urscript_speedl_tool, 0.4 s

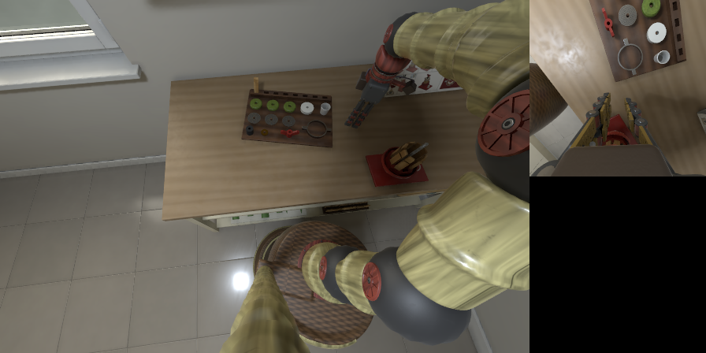R 308 576 438, 0 100 -1, 35 1 93, 28. Base. Camera 779, 0 93 36, 100 0 0

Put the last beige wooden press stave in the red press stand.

speedl(in_tool([0.255, 0.078, 0.073, 0.00, -0.01, -0.27]), a=5)
rq_move(201)
set_base([0.000, 0.000, 0.000])
